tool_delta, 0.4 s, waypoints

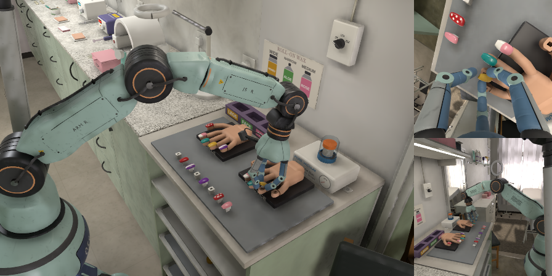R 151 662 723, -19 97 -14, 82 23 52, 20, tips 0 -21 147, 15 8 148, -15 6 147. Base. Camera 1619, 0 58 82, 100 1 0

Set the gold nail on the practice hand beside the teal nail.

R501501502500500501498t500500500i498500499m502500499 B500500500
